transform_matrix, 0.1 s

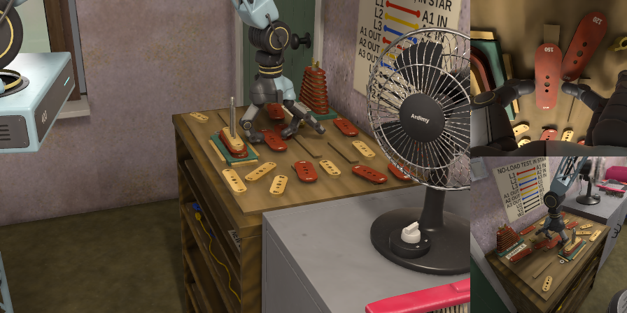R 635 402 25, 5 1 -100, 97 23 5, 46, tips 0 -36 158, 30 125 157, 0 33 160, -30 125 157. Camera 443 -1026 642, 6 90 -42, 100 -7 -1
matrix: -0.228 0.973 0.046 0.635 0.974 0.228 0.013 0.402 0.002 0.048 -0.999 0.025; gripper: 0.046; thumb: 0.000 -0.036 0.158; index: 0.030 0.125 0.157; middle: 0.000 0.033 0.160; ring: -0.030 0.125 0.157

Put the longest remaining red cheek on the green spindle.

matrix: -0.228 0.972 0.047 0.635 0.974 0.228 0.014 0.402 0.003 0.049 -0.999 0.021; index: 0.030 0.124 0.157; middle: 0.000 0.034 0.160; ring: -0.030 0.124 0.157
